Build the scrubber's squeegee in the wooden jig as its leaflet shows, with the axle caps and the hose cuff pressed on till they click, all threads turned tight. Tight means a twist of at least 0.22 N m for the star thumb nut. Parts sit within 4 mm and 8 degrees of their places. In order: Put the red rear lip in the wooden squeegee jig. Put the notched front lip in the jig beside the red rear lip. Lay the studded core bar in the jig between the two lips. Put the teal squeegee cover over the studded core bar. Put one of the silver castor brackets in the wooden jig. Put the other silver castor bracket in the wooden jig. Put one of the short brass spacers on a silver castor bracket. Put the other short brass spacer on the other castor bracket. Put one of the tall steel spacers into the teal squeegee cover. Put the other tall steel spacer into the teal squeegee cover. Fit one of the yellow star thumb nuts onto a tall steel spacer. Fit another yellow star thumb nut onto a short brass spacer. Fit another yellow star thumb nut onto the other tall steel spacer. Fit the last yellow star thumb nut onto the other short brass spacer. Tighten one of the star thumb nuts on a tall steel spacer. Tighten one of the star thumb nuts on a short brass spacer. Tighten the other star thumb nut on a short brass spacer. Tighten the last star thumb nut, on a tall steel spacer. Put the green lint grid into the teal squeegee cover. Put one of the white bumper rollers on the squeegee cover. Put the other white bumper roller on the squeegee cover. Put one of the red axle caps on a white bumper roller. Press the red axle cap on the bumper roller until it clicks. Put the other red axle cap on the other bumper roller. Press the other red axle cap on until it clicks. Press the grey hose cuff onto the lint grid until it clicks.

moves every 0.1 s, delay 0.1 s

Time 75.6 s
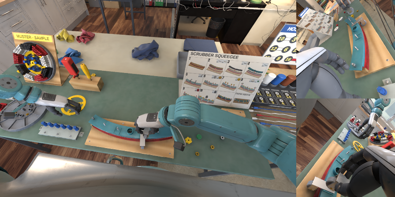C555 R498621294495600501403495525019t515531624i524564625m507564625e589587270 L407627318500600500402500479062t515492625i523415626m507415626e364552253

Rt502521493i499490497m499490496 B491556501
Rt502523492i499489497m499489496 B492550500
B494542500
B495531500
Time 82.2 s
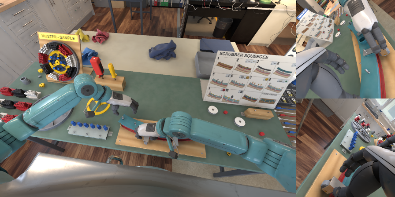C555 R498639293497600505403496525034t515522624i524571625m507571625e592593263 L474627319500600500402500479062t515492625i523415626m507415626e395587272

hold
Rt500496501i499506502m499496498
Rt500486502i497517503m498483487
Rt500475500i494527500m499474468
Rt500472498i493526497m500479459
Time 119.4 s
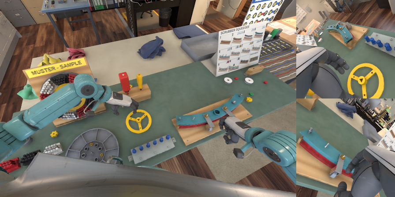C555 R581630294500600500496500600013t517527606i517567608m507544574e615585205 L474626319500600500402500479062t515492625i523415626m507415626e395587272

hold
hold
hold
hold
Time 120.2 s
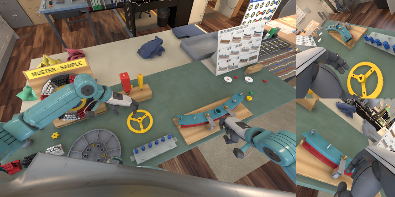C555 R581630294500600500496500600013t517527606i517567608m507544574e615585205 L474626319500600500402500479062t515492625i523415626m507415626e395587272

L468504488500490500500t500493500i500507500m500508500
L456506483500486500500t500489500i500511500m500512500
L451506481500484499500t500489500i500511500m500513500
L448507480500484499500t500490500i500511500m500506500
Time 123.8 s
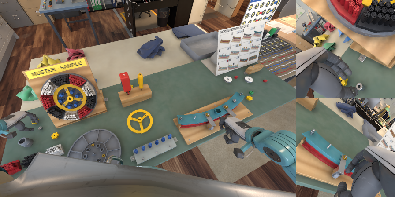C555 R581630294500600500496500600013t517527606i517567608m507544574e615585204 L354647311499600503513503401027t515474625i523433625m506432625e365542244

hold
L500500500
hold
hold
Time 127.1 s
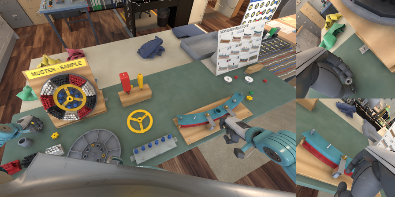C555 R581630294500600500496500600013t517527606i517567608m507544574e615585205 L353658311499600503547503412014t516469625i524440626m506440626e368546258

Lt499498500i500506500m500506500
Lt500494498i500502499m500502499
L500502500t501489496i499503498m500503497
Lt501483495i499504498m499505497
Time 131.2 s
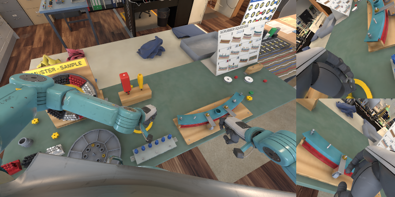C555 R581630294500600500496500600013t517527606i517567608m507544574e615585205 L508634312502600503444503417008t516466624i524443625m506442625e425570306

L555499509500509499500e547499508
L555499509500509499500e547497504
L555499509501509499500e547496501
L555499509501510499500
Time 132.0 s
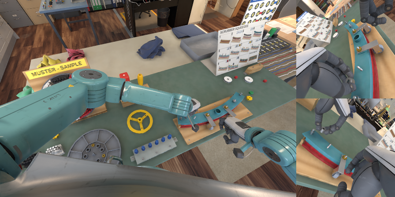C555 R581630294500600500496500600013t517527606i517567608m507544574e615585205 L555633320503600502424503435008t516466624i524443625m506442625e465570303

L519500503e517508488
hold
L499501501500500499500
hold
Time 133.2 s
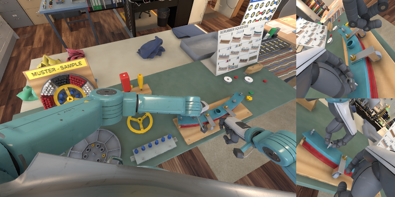C555 R581630294500600500496500600013t517527606i517567608m507544574e615585205 L561640321502600505421504439008t516466624i524443625m506442625e469578297

hold
L500504500
L500509500
L500511500
L500510500t499491497i499505498m500506497
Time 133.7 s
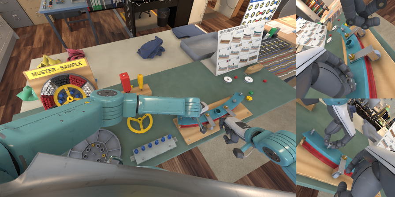C555 R581630294500600500496500600013t517527606i517567608m507544574e615585205 L561642321502600504421504439008t516466624i524443625m506442625e470579296

L500506500t500497499i500502499m500502499
Lt500501500i500499500m500499500
Li500498500m500499500
Lt500502500i500498500m500498500
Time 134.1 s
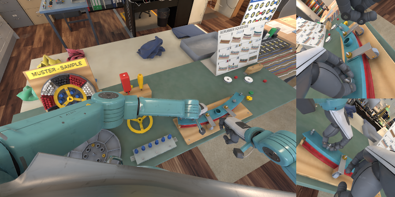C555 R581630294500600500496500600013t517527606i517567608m507544574e615585205 L561644321502600505421504439011t516467624i524441625m506441626e470579295

Lt500503500i500498500m500498500
Lt500505500i500497500m500496500
Lt501506501i499497500
Lt501506501
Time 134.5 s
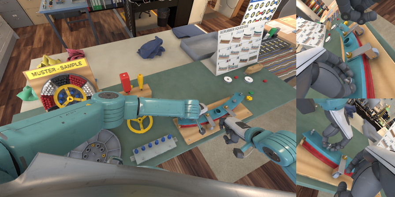C555 R581630294500600500496500600013t517527606i517567608m507544574e615585205 L561644321502600505421504439016t515468624i524438625m506437626e470579295

Lt501506501
hold
hold
L496488500t500505501
L490475499500499500500
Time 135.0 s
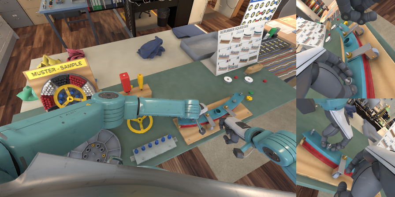C555 R581630294500600500496500600013t517527606i517567608m507544574e615585205 L561644320502600504421504439021t516472624i523437625m506436626e469579296

L474474499500496500500t500499500
L457483498499492500500t499496499e457501515
L447490497499489500500e451504511
L444493496500487500500e451506505
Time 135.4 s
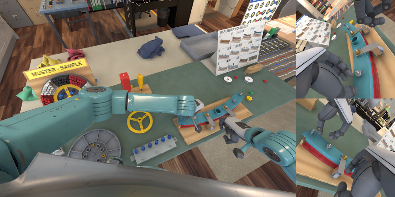C555 R581630294500600500495500600013t517527606i517567608m507544574e615585205 L548634320502600504426504433021t516472624i523437625m506436626e453579302

L444494496500486500500i500499500e453506501
L444496496499487500500e454505498
L444496496499487501500e454502495
L444496496499488501500e455500492
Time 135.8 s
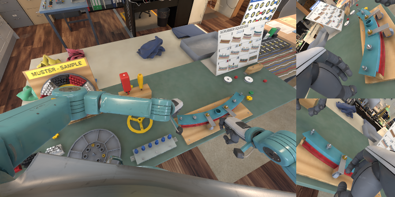C555 R581630294500600500495500600013t517527606i517567608m507544574e615584205 L524631318502600504440505420020t515471624i523436625m506436626e433581301

L444496496499488501500e454498490
L444497496499488500500e454497488
L444496496500488500500e454494486
L444496496500488501500e455491484
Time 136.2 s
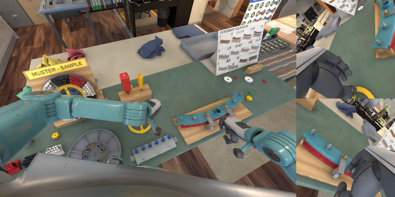C555 R581630294500600500495500600013t517527606i517567608m507544574e615585205 L500629316501600504455504411020t515471624i523436625m506436626e412579296

L444496495499488501500e456488481
L445496496499488500500e456486478
L445496496500488500500e457482475
L445495496500488501500e458478474
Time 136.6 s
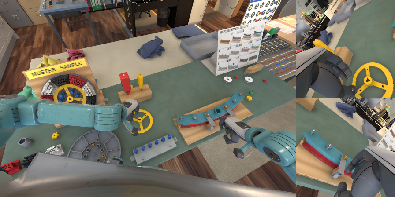C555 R581630294500600500495500600013t517527606i517567608m507544574e615584205 L477627314501600504472504404020t515471624i523436625m506436626e393573286

L445495496500488501500
L445496496500488500500
L444496496499488500500
L444495496499488500500
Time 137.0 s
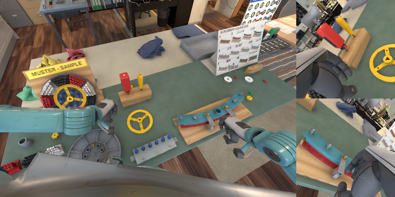C555 R581630294500600500495500600013t517527606i517567608m507544574e615585205 L453625313500600504489504401020t515471624i523436625m506436626e377561273

L445495496500489500500
L445496496500489500500
L445496496500488500500
L446496496500488500500
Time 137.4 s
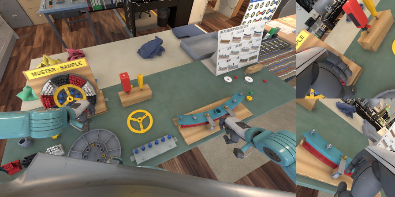C555 R581630294500600500495500600013t517527606i517567608m507544574e615585205 L429624311500600503506503400020t515471624i523436625m506436626e368544258

L454496497500490500500
L464497497500492500500
L479498498
hold
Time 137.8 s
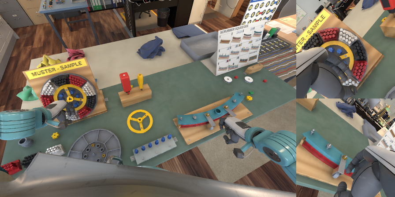C555 R581630294500600500495500600013t517527606i517567608m507544574e615585205 L411622309500600504520504402020t515471624i523436625m506436626e366533249

hold
hold
hold
hold
B497505500
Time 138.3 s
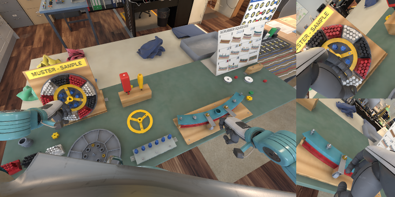C555 R581630294500600500496500600013t517527606i517567608m507544574e615585205 L411622309500600504520504402020t515471624i523436625m506436626e366533249

B490515501
B483526501
B478536501
B473543501
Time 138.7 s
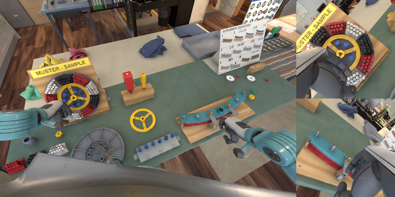C555 R581630294500600500495500600013t517527606i517567608m507544574e612585204 L411622309499600504520504402020t515471624i523436625m506436626e363533248

B469549501
B467552501
B467553502
B468551502
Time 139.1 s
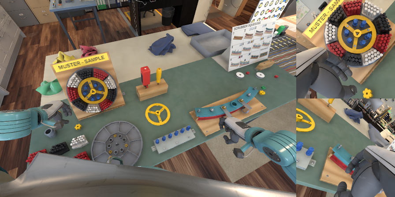C555 R581630294500600500495500600013t517527606i517567608m507544574e612585204 L411622309500600504520504402020t515471624i523436625m506436626e362533248

B470548502
L501500501 B473542501
B478534501
B484525501
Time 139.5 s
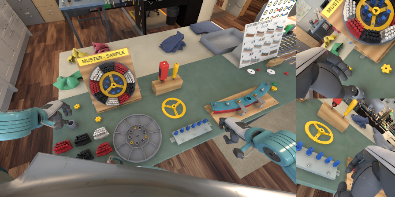C555 R581630294500600500496500600013t517527606i517567608m507544574e614585204 L411622309500600504520504402020t515471624i523436625m506436626e365533249

B491515500
hold
hold
hold
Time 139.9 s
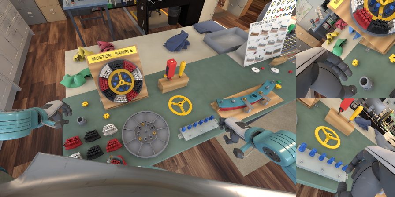C555 R581630294500600500496500600013t517527606i517567608m507544574e615585205 L411622309500600504520504402020t515471624i523436625m506436626e366533250

hold
hold
hold
hold
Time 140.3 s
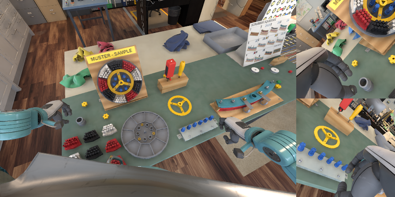C555 R581630294500600500496500600013t517527606i517567608m507544574e615585205 L411622309500600504520504402020t515471624i523436625m506436626e366533250

hold
hold
Le499503497
hold
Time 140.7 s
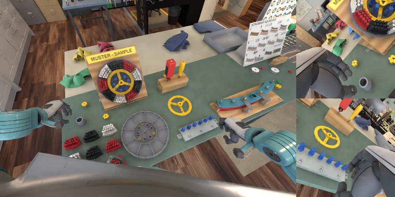C555 R581630294500600500496500600013t517527606i517567608m507544574e615585205 L411622309500600504520504402020t515471624i523436625m506436626e366533249

Le499506495
hold
Re500500500 Le499506494
hold
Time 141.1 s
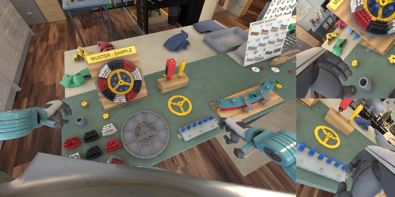C555 R581630294500600500495500600013t517527606i517567608m507544574e615584205 L411621309500600504520504402020t515471624i523436625m506436626e365535247

Re500499500 Le500506494
hold
Re499500500 Le500507493
hold
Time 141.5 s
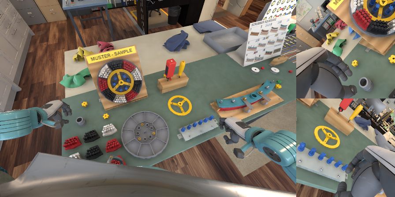C555 R581630294500600500496500600013t517527606i517567608m507544574e615585205 L411622309500600504520504402020t515471624i523436625m506436626e365538245

Re499500501 Le500508492
Le500509490
Le500509491
Le501510491
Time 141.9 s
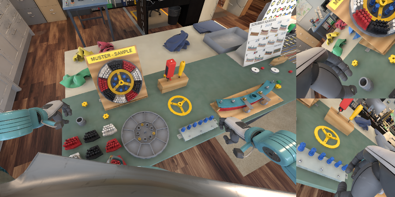C555 R581630294500600500496500600013t517527606i517567608m507544574e615585205 L411622309500600504520504402020t515471624i523436625m506436626e365541241

Le501512489
hold
Le501506495
hold
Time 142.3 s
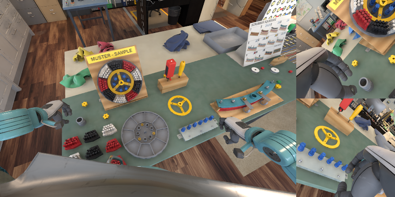C555 R581630294500600500496500600013t517527606i517567608m507544574e615585205 L411622310500600504520504402020t515471624i523436625m506436626e366545238

hold
L499501502t500501500i500499500m500499499
L496506513t500507500i500493500m500493499e499492520
L493512526t500512500i500488500m500488500e500487538
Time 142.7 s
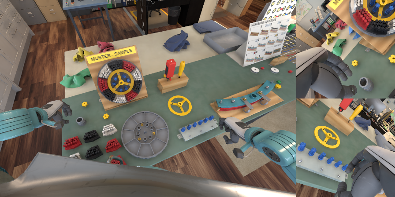C555 R581630294500600500496500600013t517527606i517567608m507544574e615585205 L410622310500600504520504402021t515472624i523435625m506435625e366544241

L491518538
L490521544
L489523546e512499548
L489524546e514508541
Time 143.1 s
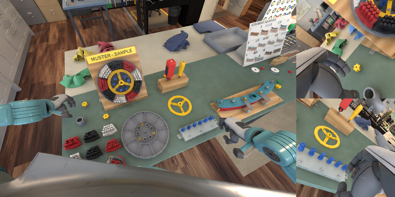C555 R581630294500600500496500600013t517527606i517567608m507544574e615585205 L406630327500600503520503402044t515482624i523424625m506424625e368541262

L490527544e515515536
L490528541e517514535
L492526532
L495522521
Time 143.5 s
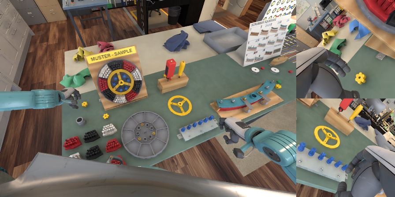C555 R581630294500600500496500600013t517527606i517567608m507544574e615585205 L402642345500600503520503402044t515483624i523424625m506424625e375546277

L497513510
hold
hold
L500500499
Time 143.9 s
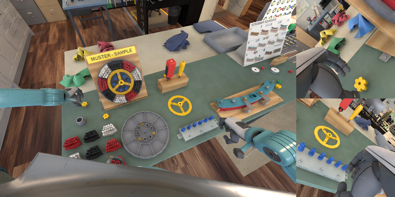C555 R581630294500600500496500600013t517527606i517567608m507544574e615585205 L401647349500600504520504402044t515483624i523424625m506424625e377548280

L500502500500499501500
L500512501500497501500
L501522502500496500500
L501526501
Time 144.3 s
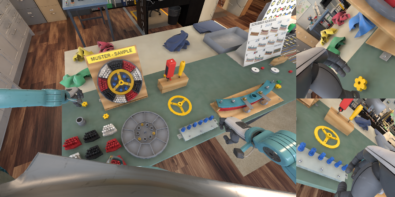C555 R581630294500600500496500600013t517527606i517567608m507544574e615585205 L401650349499600503522504403044t515483624i523424625m506424625e379551282

L500524500
L500514500
L500505500
hold
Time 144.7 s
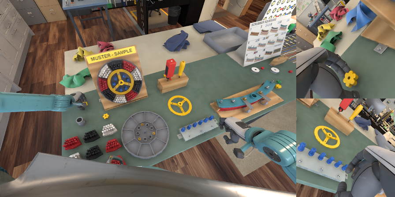C555 R581630294500600500496500600013t517527606i517567608m507544574e615585205 L401658349499600503524504403044t515483624i523424625m506424625e382556284

Lt500497500i500502500m500503500
Lt500491500i500508500m500509500
Lt500488500i500511500m500512500
Lt500489500i500511500m500512500
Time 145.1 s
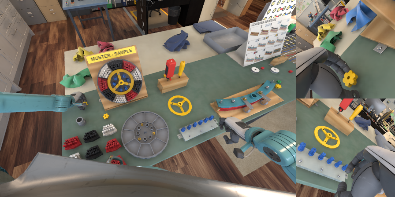C555 R581630294500600500496500600013t517527606i517567608m507544574e615585205 L401658349499600504524504403033t515478624i523428625m506430626e382556284

Lt500492500i500504500m500506500
Lt500499499i500501499m500501499
Lt501492498i499504499m500502498
Lt502485495i499508498m500506497
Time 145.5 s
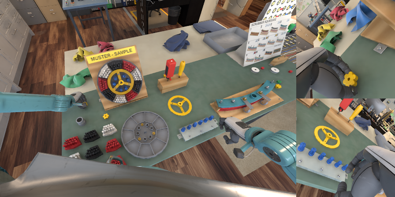C555 R581630294500600500496500600013t517527606i517567608m507544574e615585205 L401658349499600504524504403023t515473624i524433625m506436625e382556284

Lt502483495i499509498m500507497
Lt502483495i499512497m500508497
hold
Li498512497
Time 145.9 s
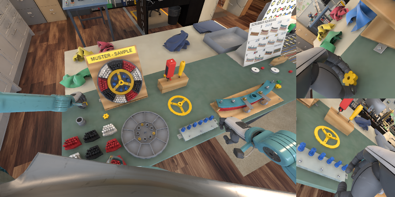C555 R581630294500600500496500600013t517527606i517567608m507544574e615585205 L401658349499600504524504403019t515470624i525434625m506439624e382556284

Lt502483495
L500497500
L501484498
L502470494e487479489
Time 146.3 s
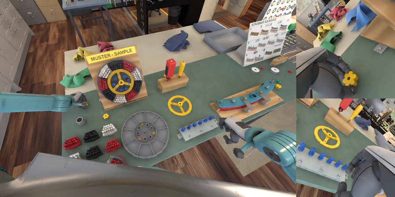C555 R581630294500600500496500600013t517527606i517567608m507544574e615585205 L401657349499600503524504403019t515471624i524434625m506439624e381554283

L504464482500503500500e482475481
L508466470500507500500
L511475458499512500500m500505499
L514485451499516500500
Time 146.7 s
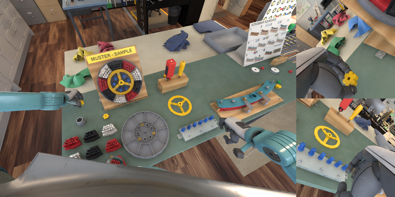C555 R581630294500600500495500600013t517527606i517567608m507544574e615585205 L404643340499600504517504402019t515471624i524434625m506439624e372545271

L521493450500517500500
L528496452500516500500
L535497459499516499500
L541497467499516499500
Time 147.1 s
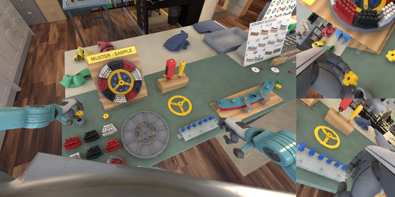C555 R581630294500600500496500600013t517527606i517567608m507544574e615585205 L414639319500600504493504400019t515471624i524434626m507439625e368544260

L546496475500517500500
L549496480500518500500
L552496485499519499500
L555496488499518499500
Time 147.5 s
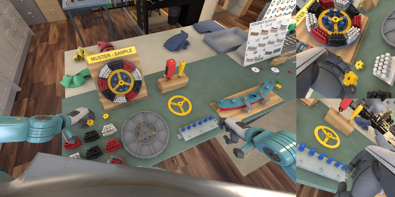C555 R581630294500600500496500600013t517527606i517567608m507544574e615585205 L434637309501600504468504405019t515470624i524434626m507439625e371547267

L556496491500517500500
L556495492500516500500e526515541
L556495493500515500500e530513543
L556495493499515499500e535513541
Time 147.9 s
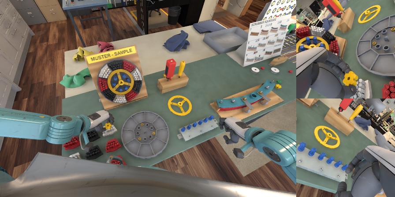C555 R581630294500600500496500600013t517527606i517567608m507544574e615585205 L458636305502600503445503416019t515470624i524434626m507439625e381553283

L556495494500516499500e539512539
L556495494500516500500e544510538
L556495493500515500500e548507536
L556495493500515500500e550504532
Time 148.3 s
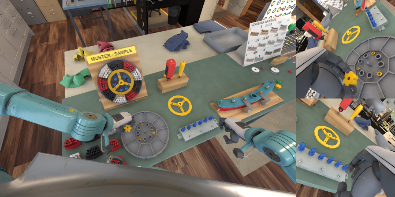C555 R581630294500600500496500600013t517527606i517567608m507544574e615585205 L482634302502600502428503431019t515470624i524434626m507439625e399558300

L556496493500516499500e551502527
L556495493500516499500e552498524
L556495493500515499500
L557495493500515500500
